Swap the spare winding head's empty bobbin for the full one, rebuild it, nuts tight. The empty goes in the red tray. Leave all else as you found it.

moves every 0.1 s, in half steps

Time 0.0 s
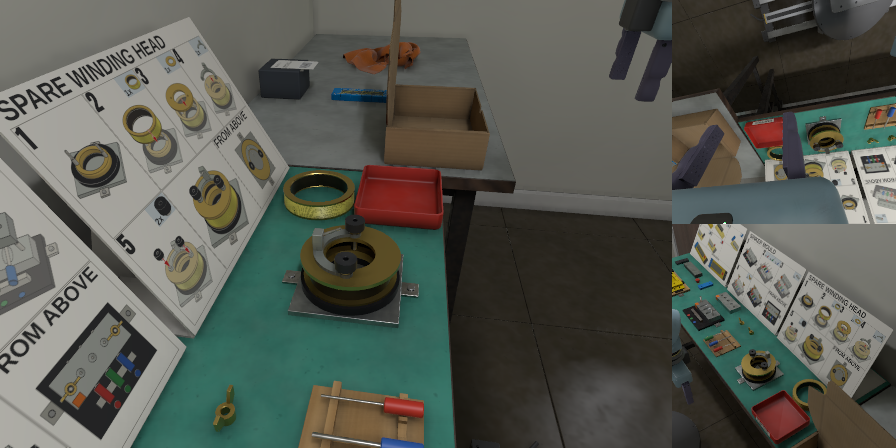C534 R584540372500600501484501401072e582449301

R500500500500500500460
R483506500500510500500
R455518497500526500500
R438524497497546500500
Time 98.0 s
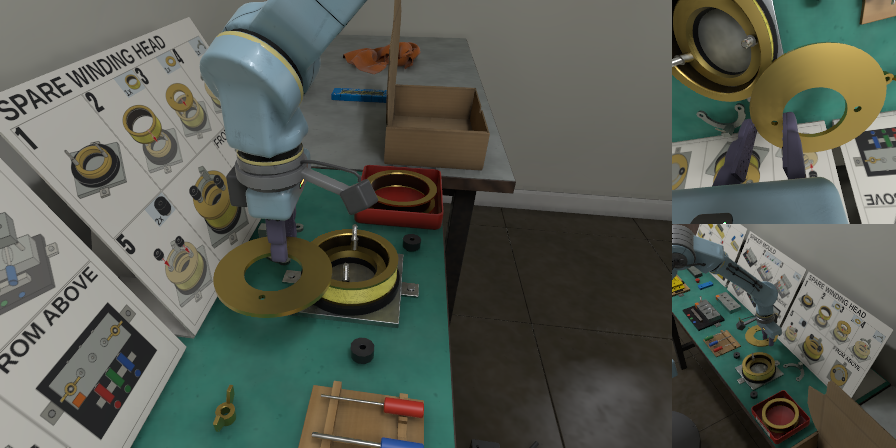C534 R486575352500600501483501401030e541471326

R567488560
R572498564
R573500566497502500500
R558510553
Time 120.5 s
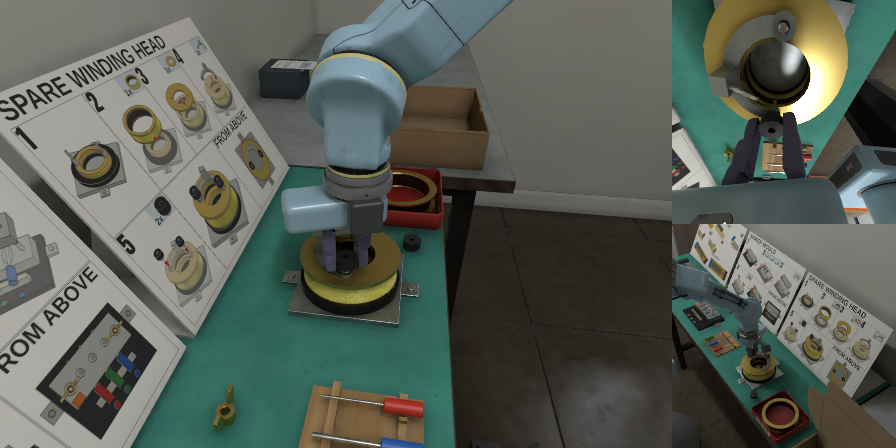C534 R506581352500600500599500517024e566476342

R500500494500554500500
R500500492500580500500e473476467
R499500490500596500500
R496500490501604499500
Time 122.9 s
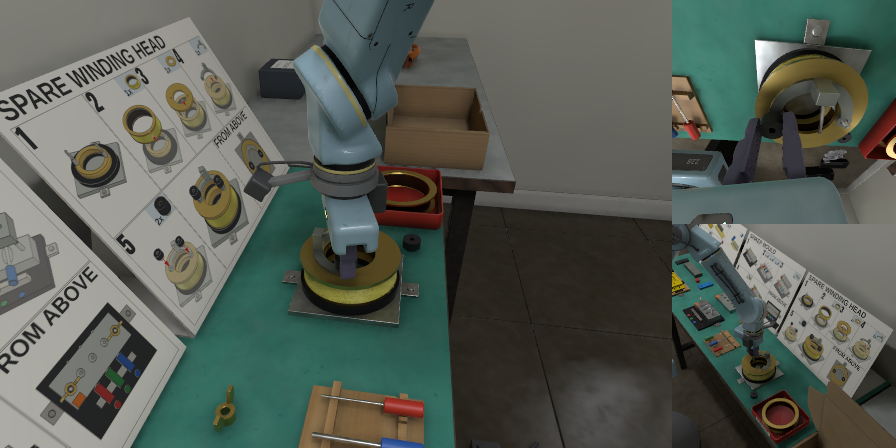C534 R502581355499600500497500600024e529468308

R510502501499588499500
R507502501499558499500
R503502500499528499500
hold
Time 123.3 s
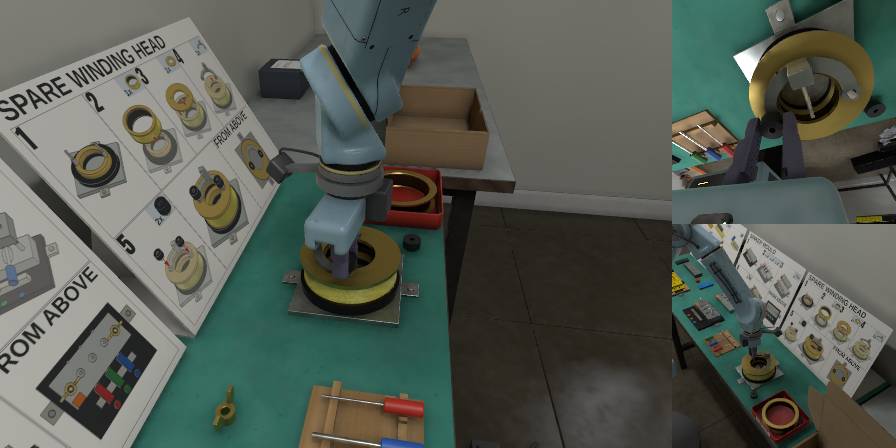C534 R504581355499600501533500594024e525469305

hold
R501502504499498499510
R501502507499494499507
R499502504499468499500
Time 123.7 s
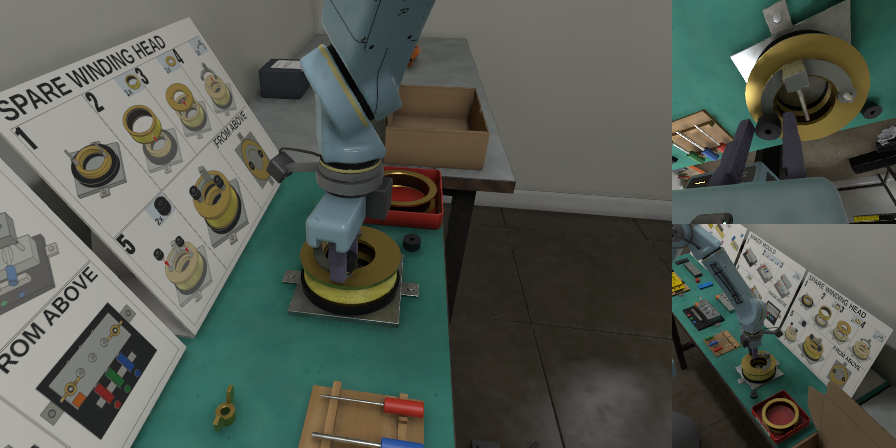C534 R504581356500600500529500596031e525469305

R493500501499438499500
R489500500500412500500e527494527
R486500497499398501500
R487498496499390501500
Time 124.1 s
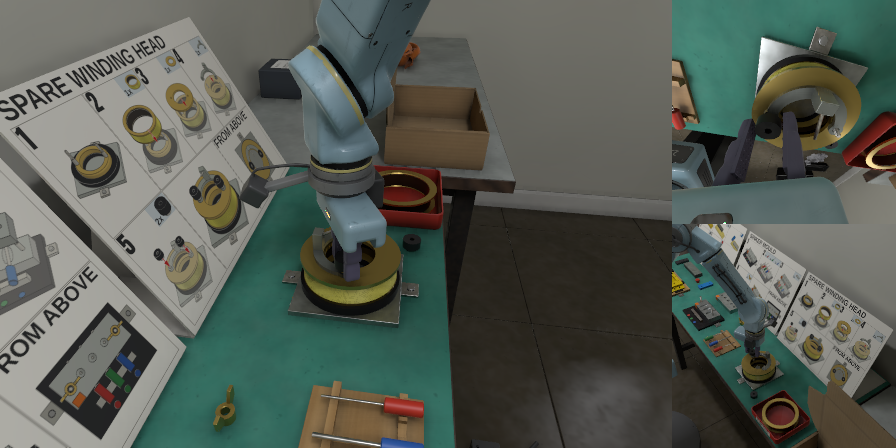C534 R501581355500600500461500592031e530468310

R487500493500390500500
R490500490500390500500
R493500487499388501500
R494500486499388501500
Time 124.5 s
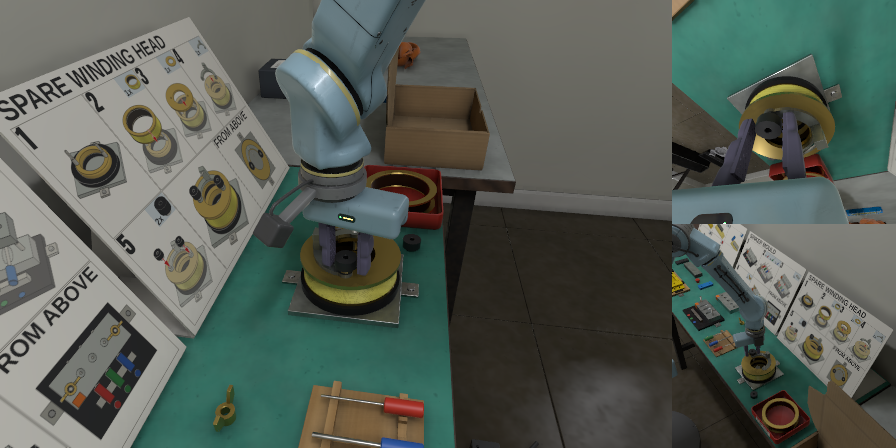C534 R499581353500600500405500530031e535468315

R497500486500390500500
R500500486500392500500e528498523
R503500486499390501500e534500526
R507500487499388501500e532500524
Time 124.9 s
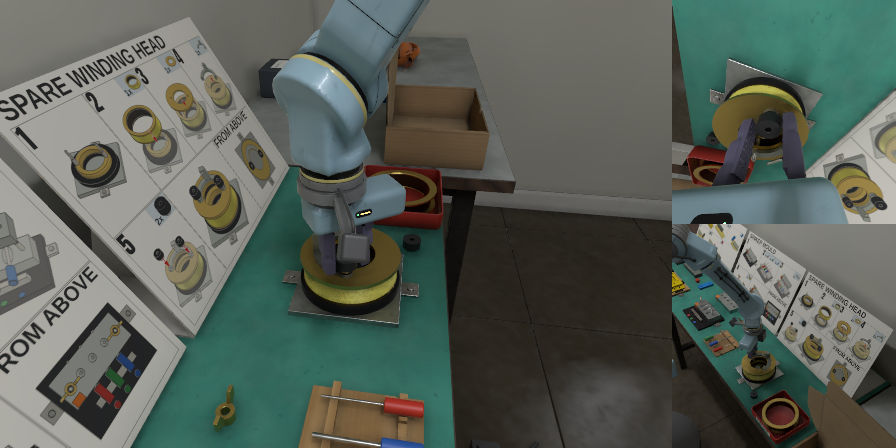C534 R499581350500600500414500449031e541467320

R510500487500388500500e530500521
R513500490500390500500
R514500494500388500500
R514500497499390501500
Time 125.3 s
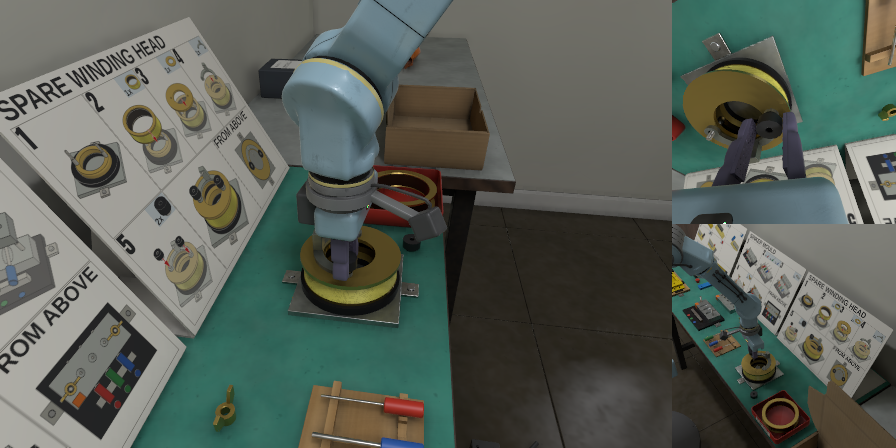C534 R502581348500600500481500402031e548467325

R516500499499390501500
R516500502499388501500
R513500504500392500500
R511500509500392500500e537514534
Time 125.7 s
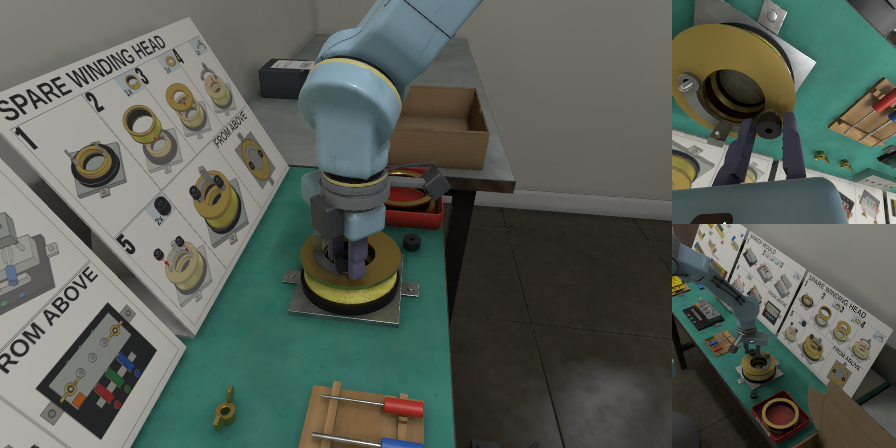C534 R505581348500600500561500421031e555469330

R510500510499396501500
R508502514499396501500
R504500513500400500500
R500500511500408500500
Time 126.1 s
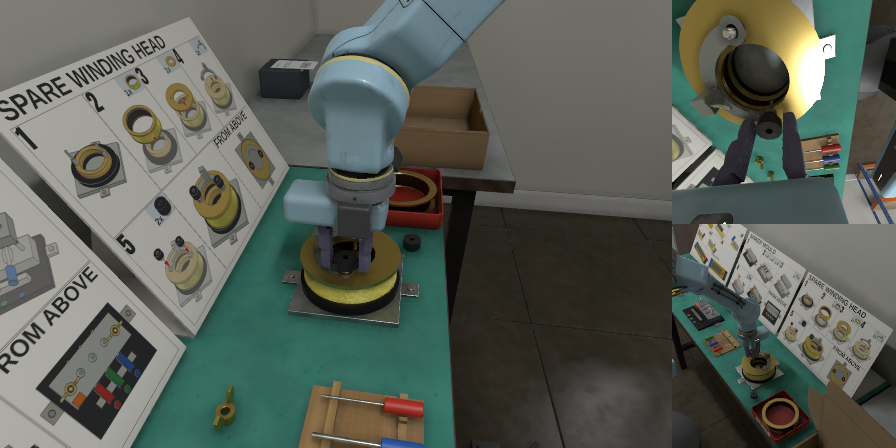C534 R506581351500600500599500487031e562473337

R499500510499420501500
R499500507499448501500
R500500503500480500500
hold
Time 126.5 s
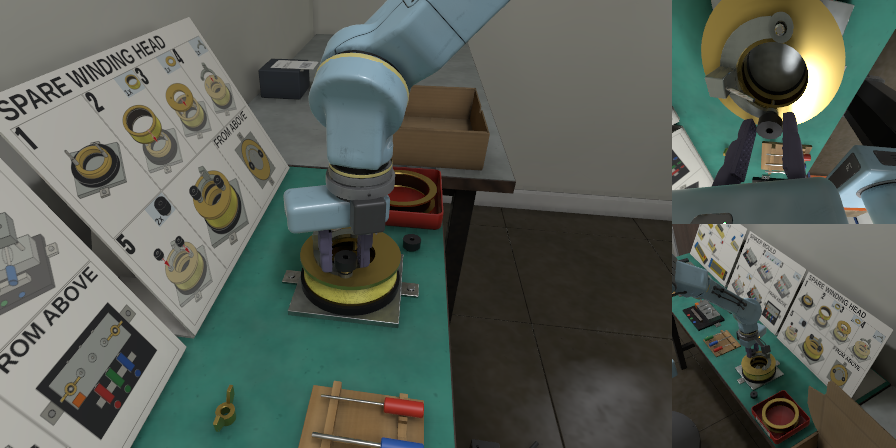C534 R506581352500600500598500519031e565475340

hold
R497500500500502500469
R496500499500506500500
R499500496500532500500
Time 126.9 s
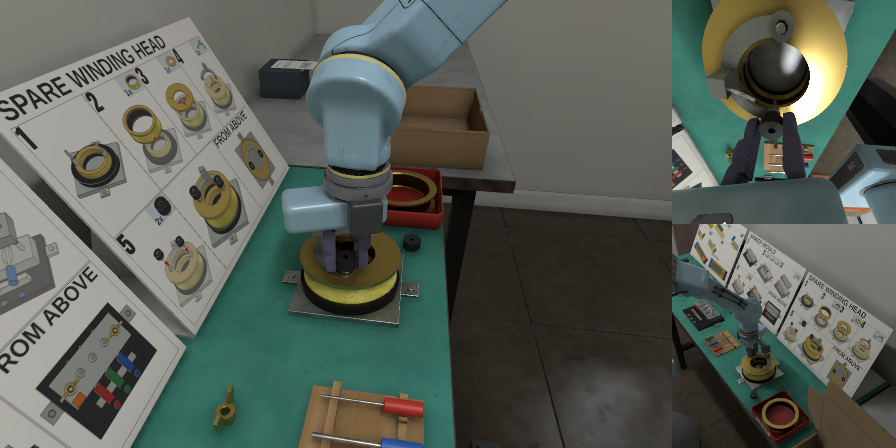C534 R506581352500600500599500517025e564475340

R500500492500562500500
R499500490500586500500e485488481
R497500489500598500500
R494500489501606499500
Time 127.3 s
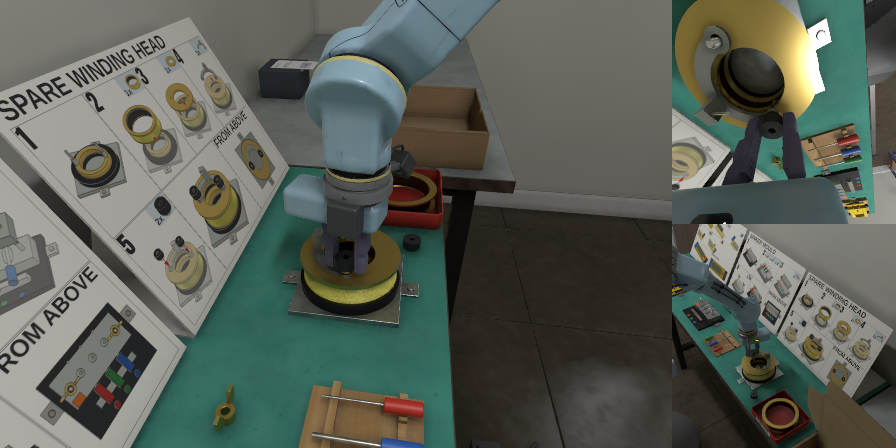C534 R505581350500600500587500450024e561472336

R493500490501608499500
R492500491500608500500
R489500494501608499500
R487500496500612497500
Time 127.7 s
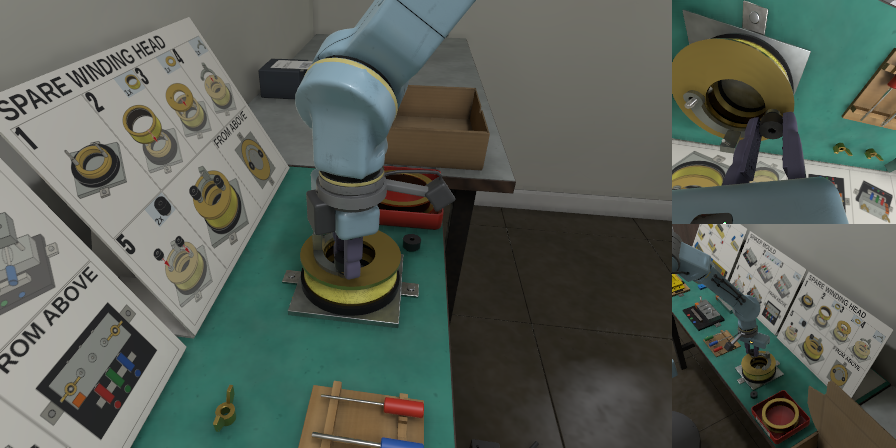C534 R503581349500600500521500402024e554469329

R487500498500612500500e469494477
R487500501501612499500e470496479
R487500504500610497500
R487500507500610500500
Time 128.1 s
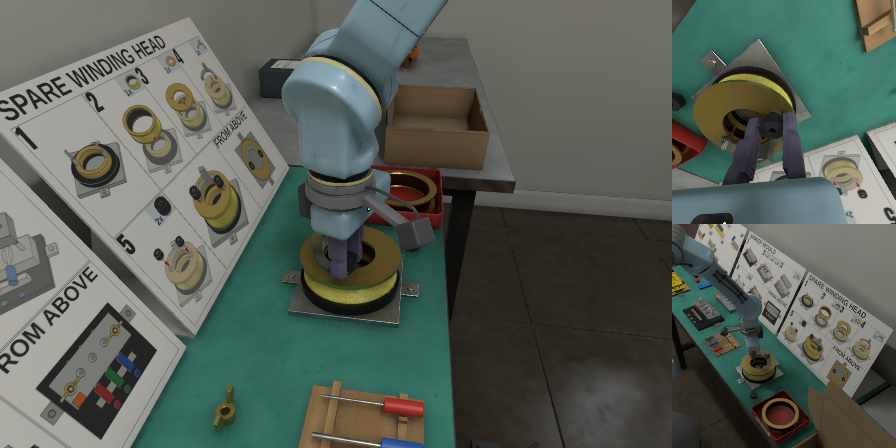C534 R501581349500600500441500420024e547467324

R489500508501608499500
R491502511501612499500
R493502513501612499500
R497502514501612499500
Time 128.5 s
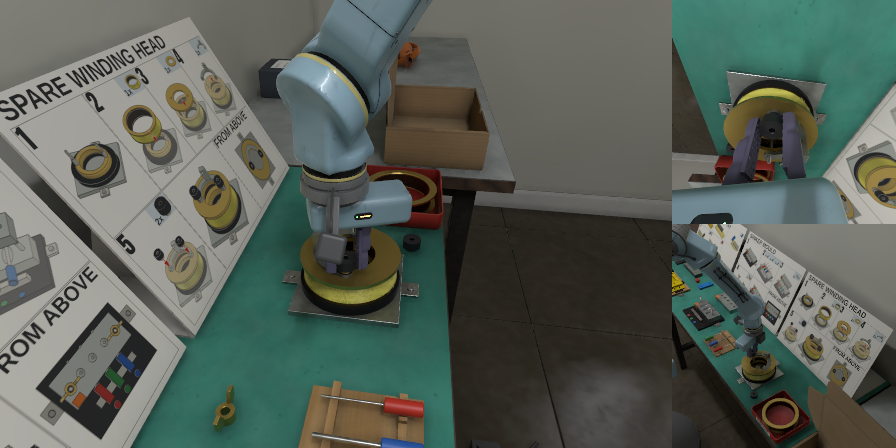C534 R500581351500600500400500493024e540467319

R500502514501610499500
R501502513501608499500
R504502513500608497500e476504481
R507502510500610497500e476504481
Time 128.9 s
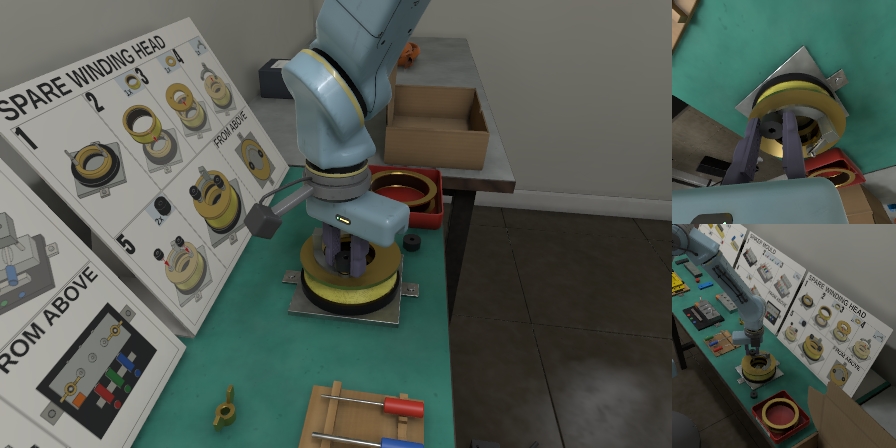C534 R500581354499600500428500569024e535467314

R510502510500612497500e473504479
R511502506500612497500
R513502504500608497500
R511502503500600497500
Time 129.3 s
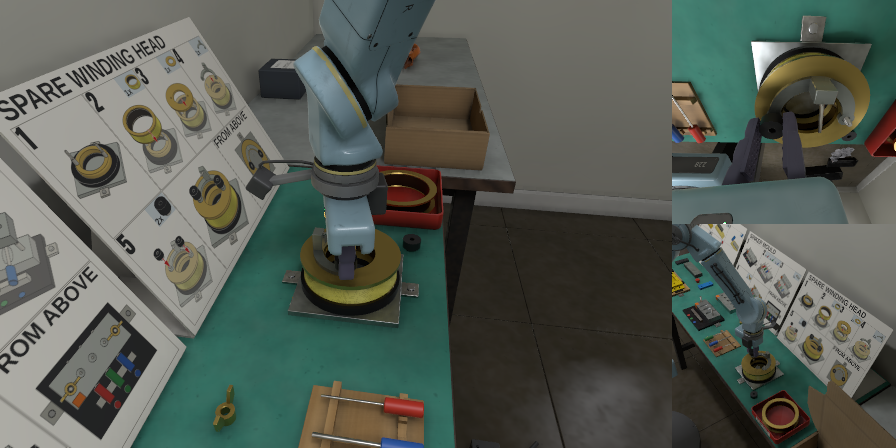C534 R503581355499600500503500600024e529468308

R508502500500582497500
R506502500499550499500
R503502500499520499500
hold
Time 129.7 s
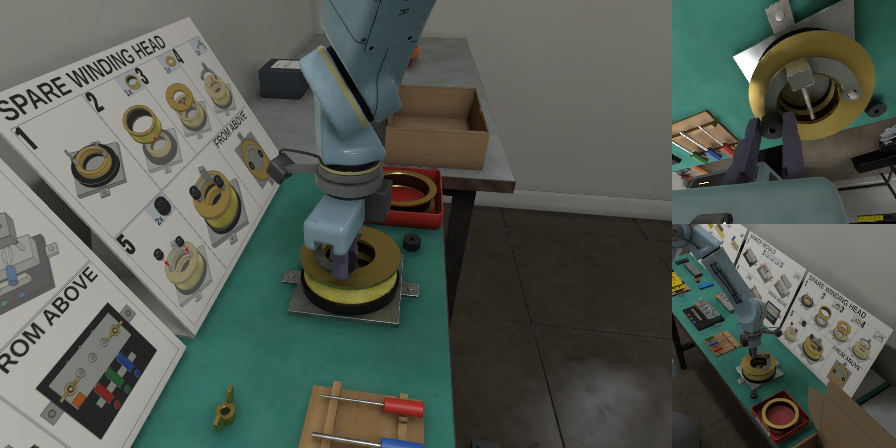C534 R503581355500600500534500594024e525469305

hold
R503502503499498499510
R503502506499494499507
R497500506500468500500
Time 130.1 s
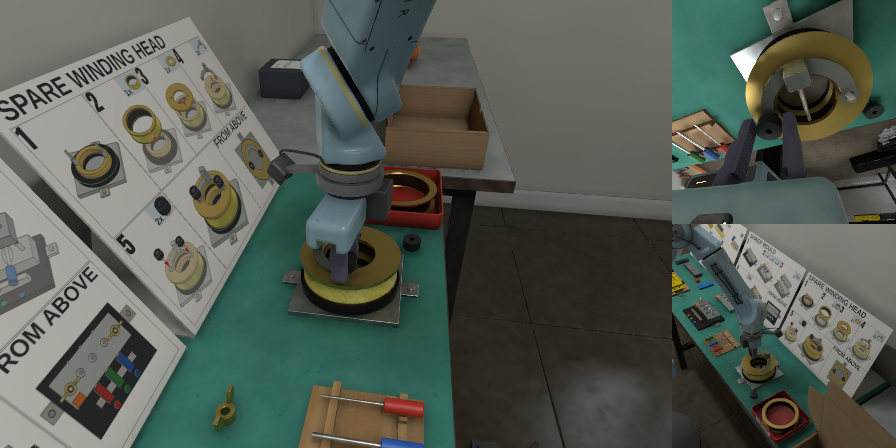C534 R504582355500600500529500596031e526469306

R491500503500438500500
R489500500500412500500e525496526
R486500497499394501500
R487498496499390501500
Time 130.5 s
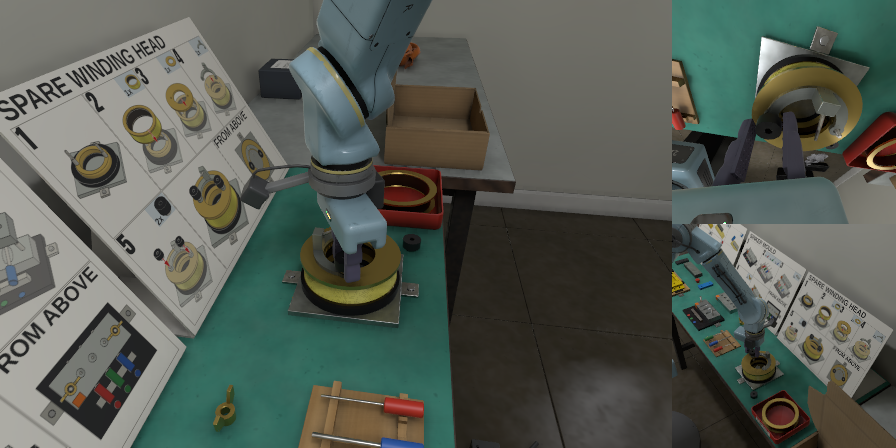C534 R501581355500600500461500592031e530468311

R487500493500390500500
R487500490500390500500
R492500489499388501500
R496500487499392501500
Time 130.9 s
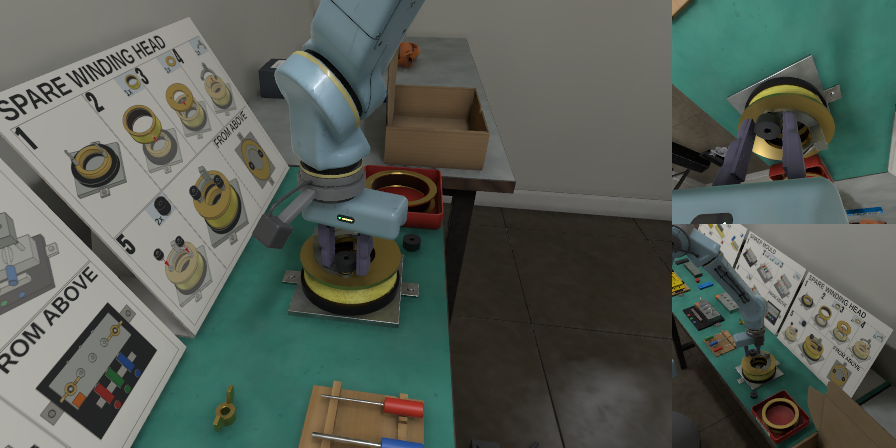C534 R499581353500600500405500531031e535468315

R499500484500390500500e528498523
R499500484500388500500
R504500487499392501500
R507500487499392501500
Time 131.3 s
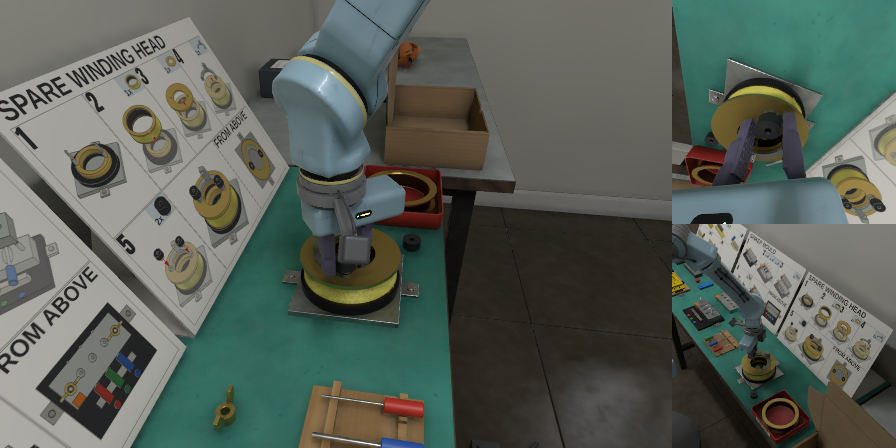C534 R499582350500600500414500450031e542467320

R510500487500392500500
R511500489500388500500
R513500493499388501500
R516500499499388501500e539504531
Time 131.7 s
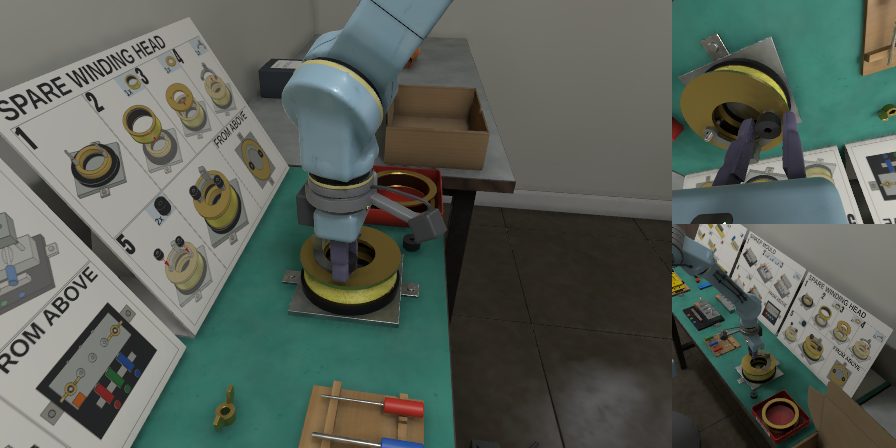C534 R502581348500600500481500402031e548468325

R516500502500390500500e539506531
R514500503500388500500
R513500504499390501500
R513500507499392501500
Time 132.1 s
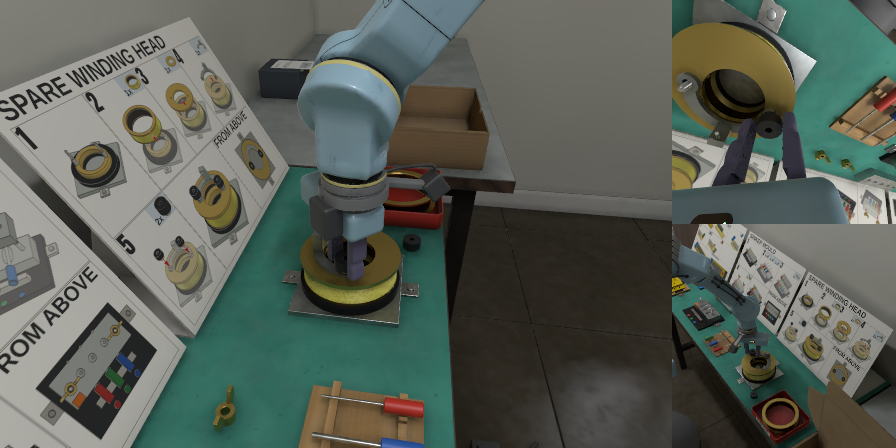C534 R505581349500600500561500421031e556469331

R511500511499392501500
R507500513500396500500
R504500513500400500500
R501500510499408501500e527522530
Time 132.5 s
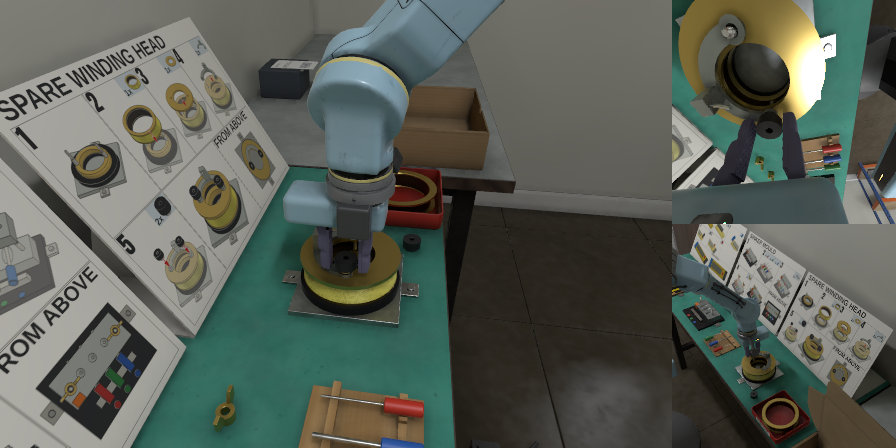C534 R506581351500600500599500487031e562473337

R500500511499420501500
R499500507500448500500
hold
hold
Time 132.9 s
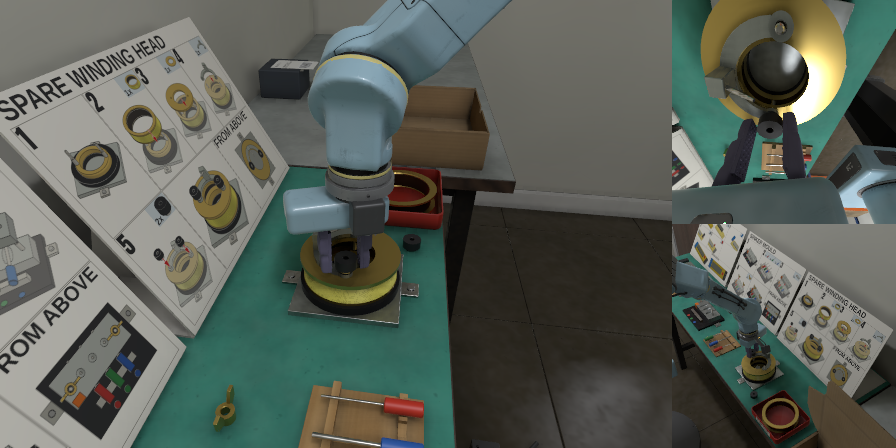C534 R506581352500600500598500519031e565475341

R500502500
R500502500500500500500
R500500500
R500500500500500500469
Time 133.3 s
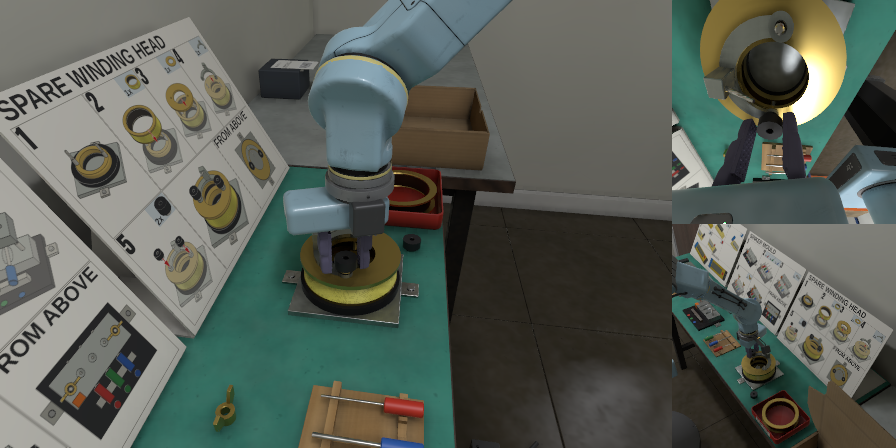C534 R506581352500600500598500519031e565475341

R497500500
R497500497500510500500
R500500494499538499500
R500500492499566499500
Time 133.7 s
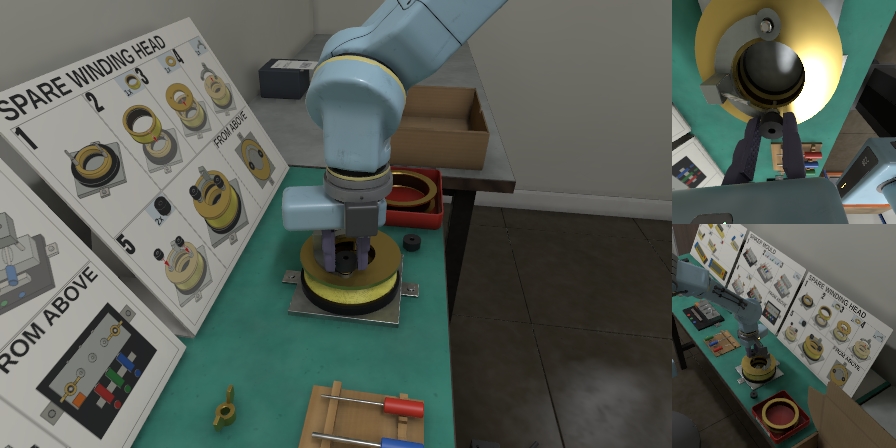C534 R506581352500600500600500499024e564475340

R499500490500588500500
R497500489501600499500
R494500489501602499500e475484474
R493500490501606499500
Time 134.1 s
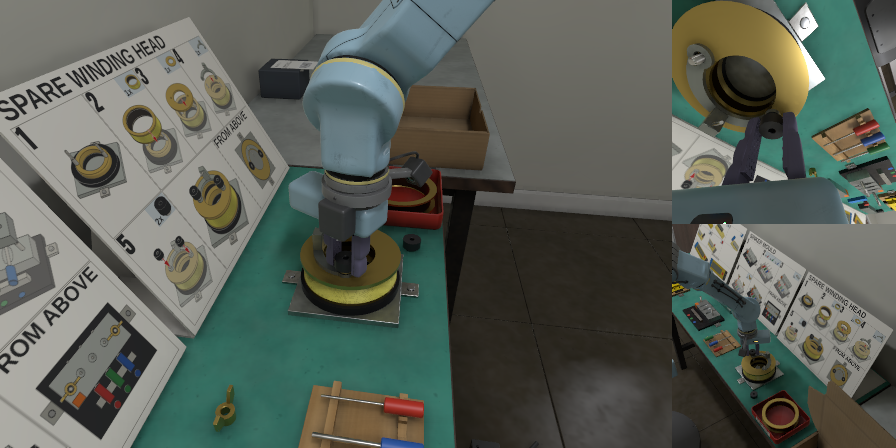C534 R505581350500600500572500430024e559471334

R490500493501610499500
R489500494501610499500
R487500496500610497500
R487500498500610497500
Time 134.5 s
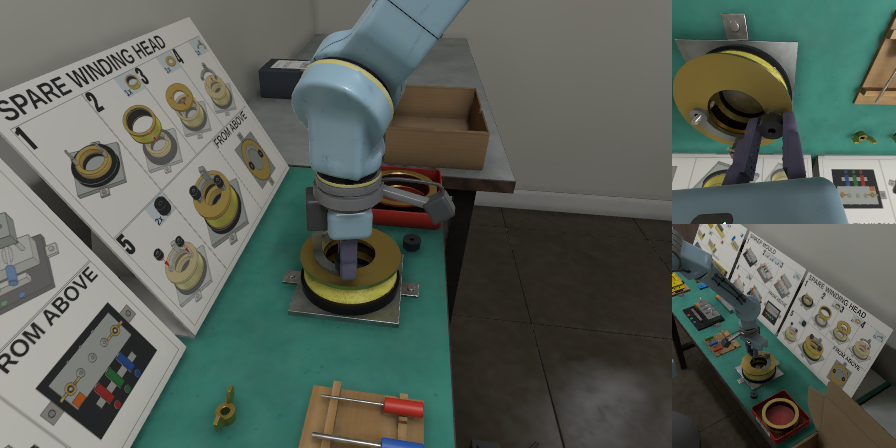C534 R503581348500600500496500400024e552468328

R487500501500612497500
R487500504501610499500e470498479
R487500507501610499500
R490500510501612499500
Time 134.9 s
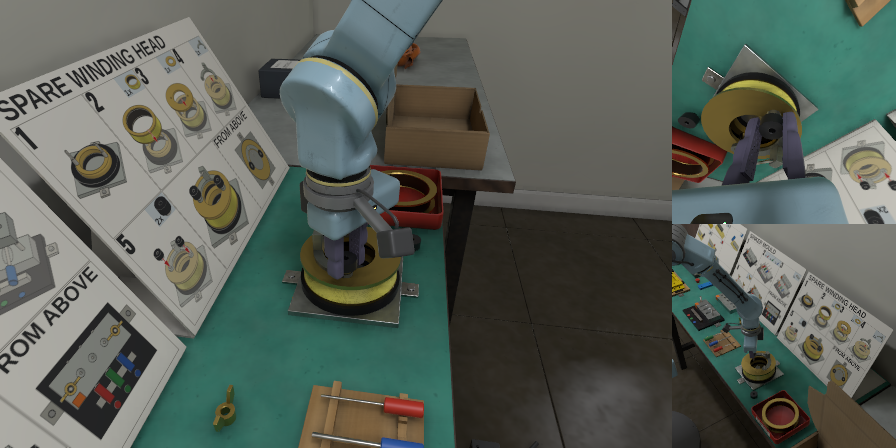C534 R500581349500600500422500437024e545467323

R491500511501612499500
R494500511500612497500
R497500514500610497500
R500500514500612497500
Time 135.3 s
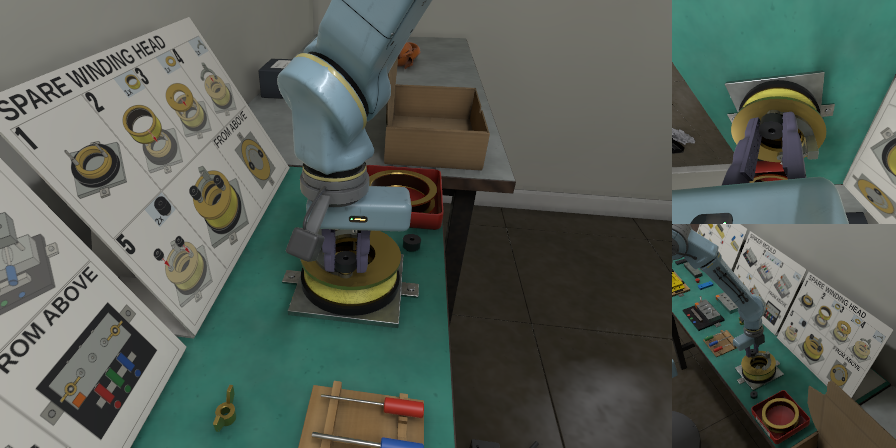C534 R500582352499600500402499518024e539467318

R503500511500610497500
R506500511500610497500
R507500510500610497500e475504480
R508500509500610497500e476504481
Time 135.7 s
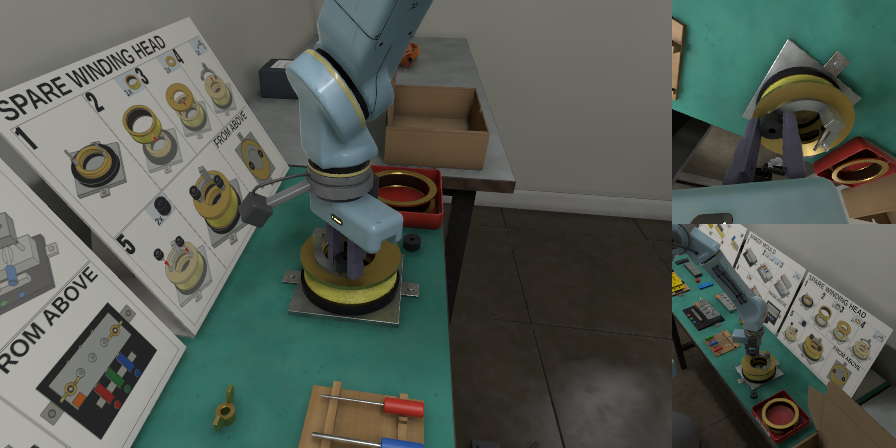C534 R501582354499600500448499585024e533468313

R511500506500610497500
R511500503500610497500
R510500501500594497500
R508500500499576499500
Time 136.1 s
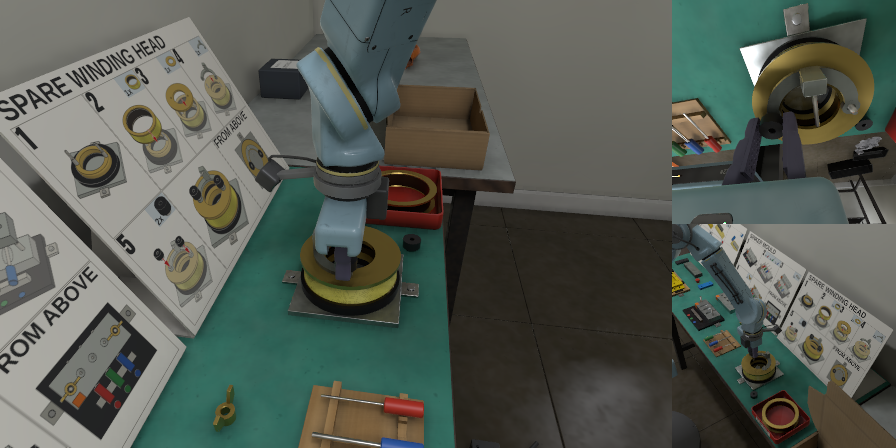C534 R503582355500600500522500598024e527468307

R506500500499542499500
R503500500499512499500
R500500500499502499500
hold
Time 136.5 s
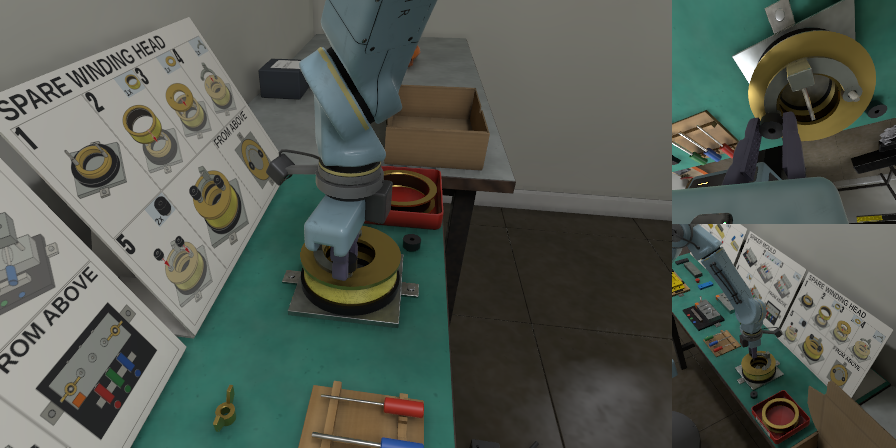C534 R503582355500600500533500594024e526469305

R500500500499500499510
R501500504499500499507
R503500506499494499500
R499500504500468500500
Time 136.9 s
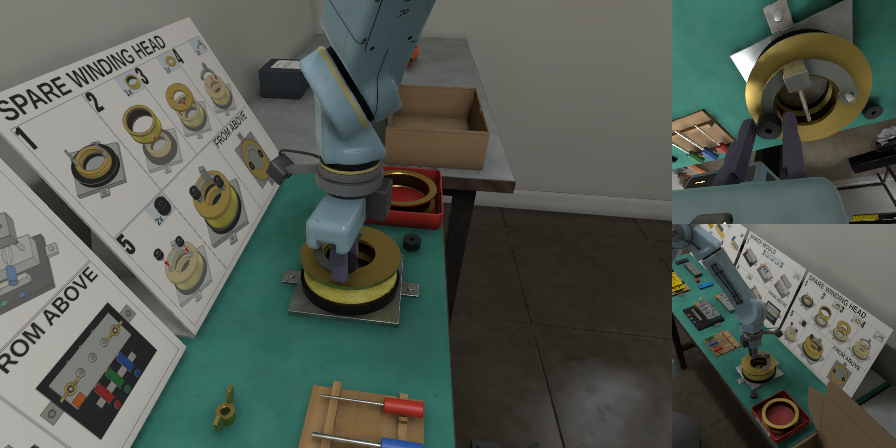C534 R504582355500600500528500596031e526469306

R493500501500438500500
R489500500499414501500e524496527
R486502497499398501500e528496531
R487500496500390500500e527498527
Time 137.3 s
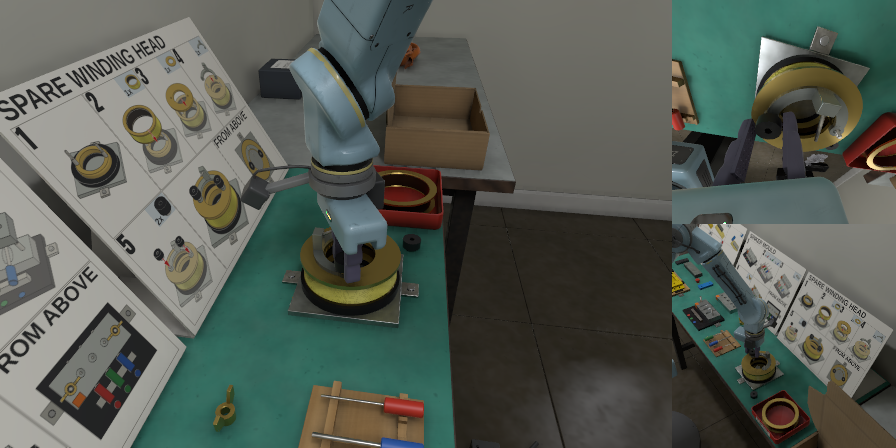C534 R501582355500600500461500592031e530468311

R486500491500390500500
R489500491499388501500
R492500489499390501500
R494500486500392500500
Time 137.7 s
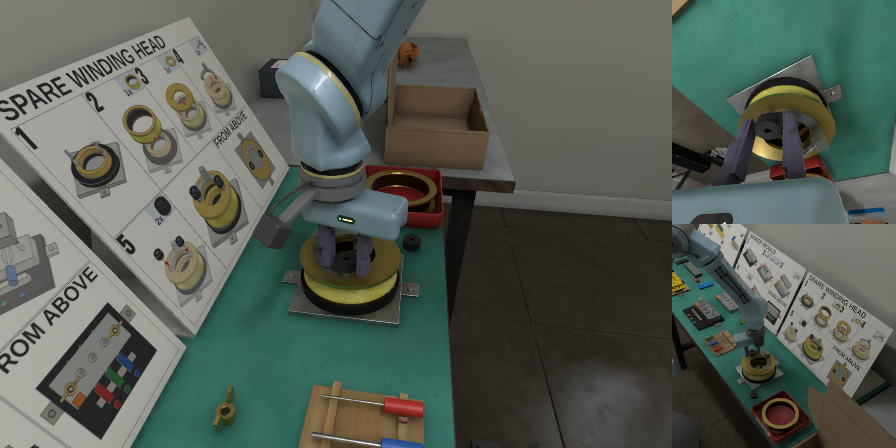C534 R499582353500600500405500531031e536468316

R499500484500388500500
R500500486500388500500
R503498486499390501500e532498524
R506500486499390501500e534500526
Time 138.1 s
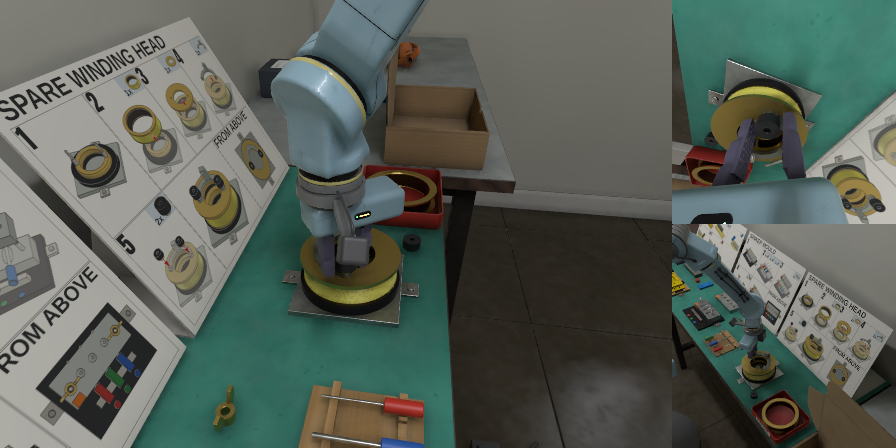C534 R499582350500600500414500448031e541467320

R511500489500390500500e532500524
R511500492500392500500
R514500494499392501500
R514500497499390501500
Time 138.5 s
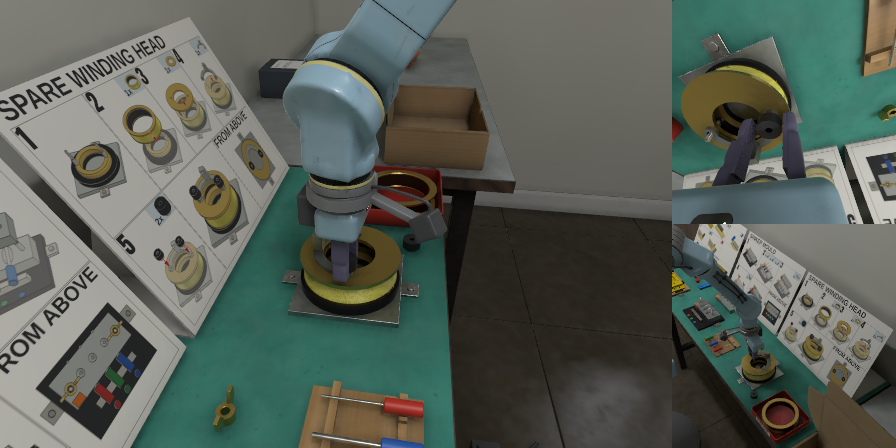C534 R502582348500600500481500402031e549468326

R516500499500390500500
R516500502500390500500
R514500506499388501500
R511500509499390501500
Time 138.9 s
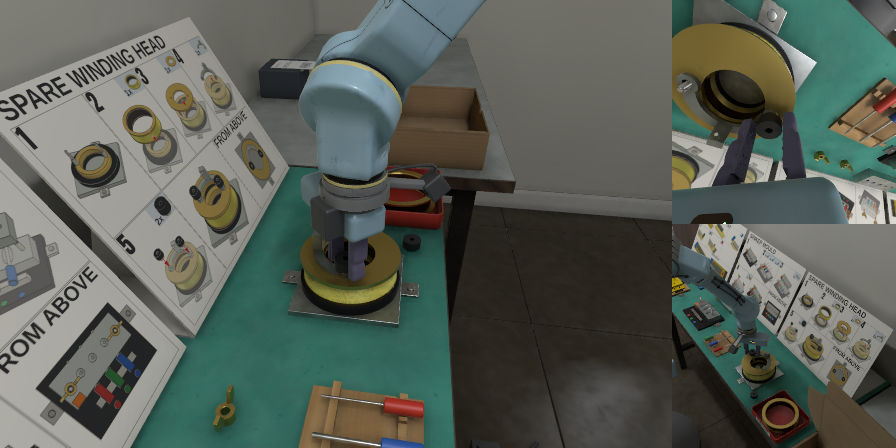C534 R505581349500600500562500421031e556469331

R510500510499396501500e535518533
R507500513500398500500e532520533
R506500514500400500500
R500500511500408500500
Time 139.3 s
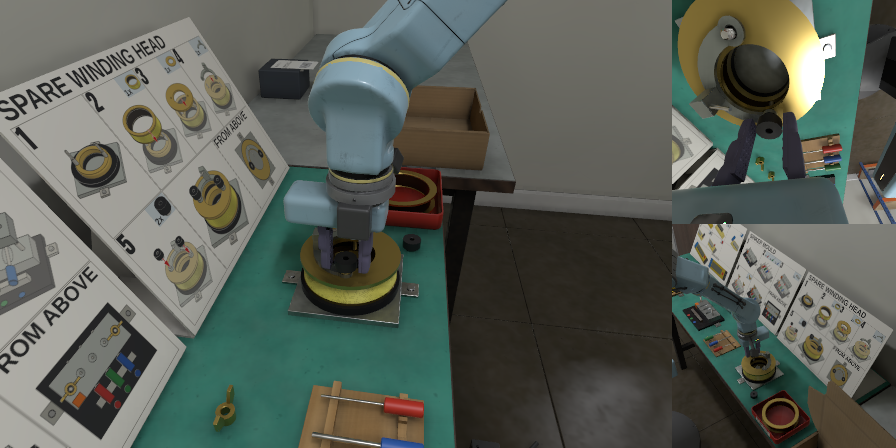C534 R506581351500600500599500487031e563473338

R499500510499418501500
R499502507499448501500
R500502503500478500500
R500500500
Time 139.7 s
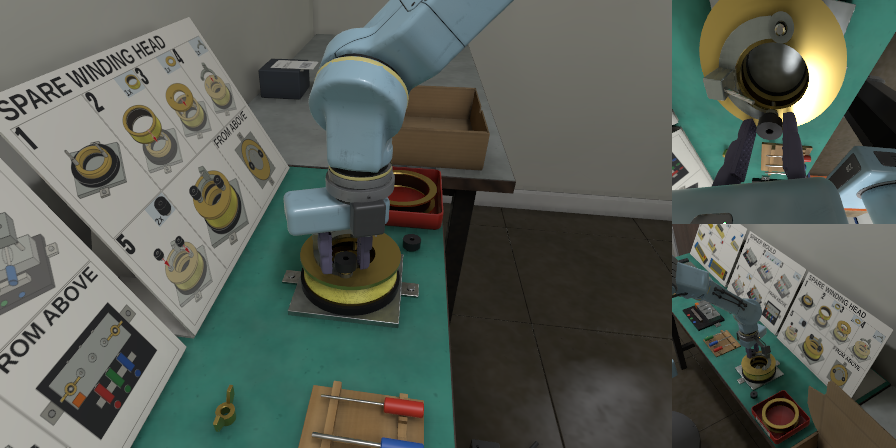C534 R506582352500600500598500519031e565475341

hold
R500500500500502500469
R499500499
R497500497500502500500
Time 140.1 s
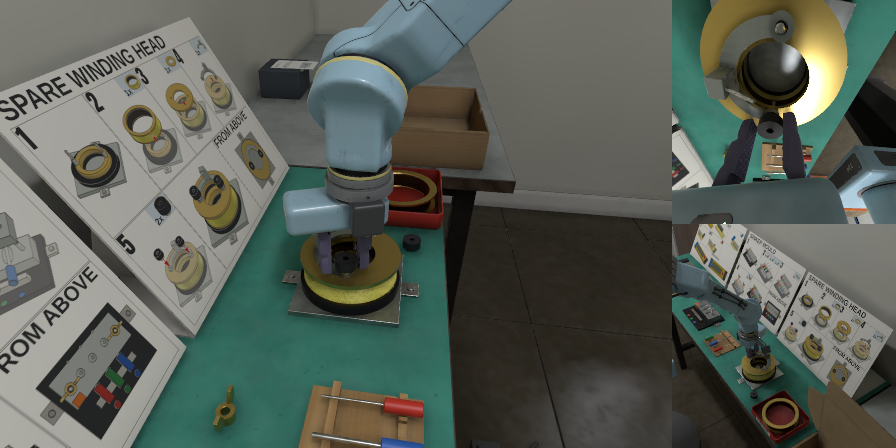C534 R506582352500600500598500519031e565475341

R497500497500522500500
R500500494500552500500
R499500493500578500500e485488484
R499500490500594500500
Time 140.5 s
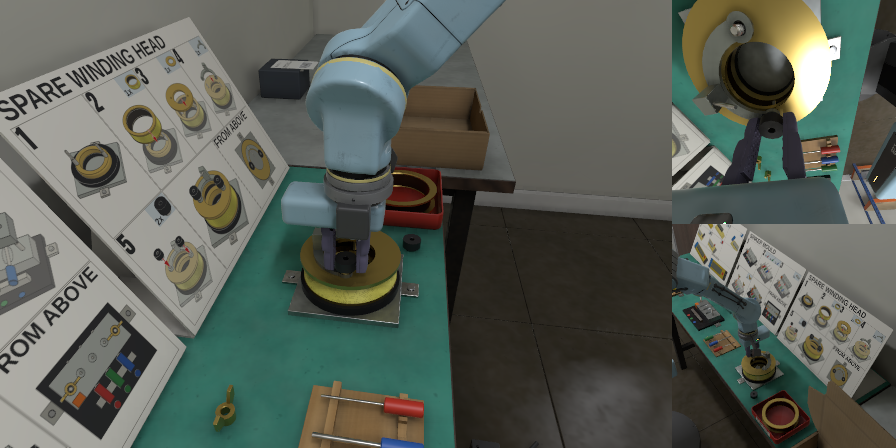C534 R506582351500600500596500474024e562474338

R496500490501600499500
R493500490501602499500
R492500491501606499500
R490500493500608497500e472490474
